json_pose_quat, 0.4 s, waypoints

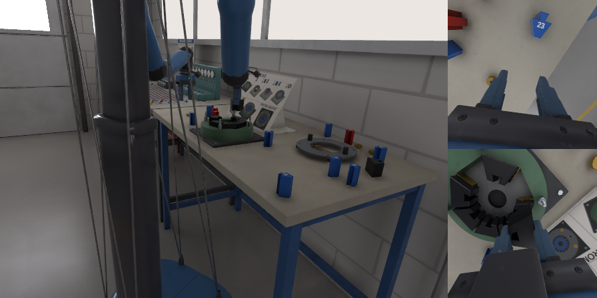R 536 30 155, 0 0 -100, 93 38 0, 37. L 551 357 127, -1 0 -100, -97 25 1, 48. Base. Camera -624 -652 402, 79 51 -34, 55 -83 4
{"right": {"position": [0.536, 0.030, 0.155], "rotation": [0.000, 0.557, 0.830, -0.001], "gripper": 0.037}, "left": {"position": [0.551, 0.357, 0.127], "rotation": [0.002, 0.610, -0.792, -0.003], "gripper": 0.048}, "base": [0.000, 0.000, 0.000]}

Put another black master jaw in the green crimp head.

{"right": {"position": [0.518, 0.076, 0.136], "rotation": [-0.001, 0.434, 0.901, 0.000], "gripper": 0.026}, "left": {"position": [0.549, 0.356, 0.127], "rotation": [0.002, 0.607, -0.795, -0.001]}}
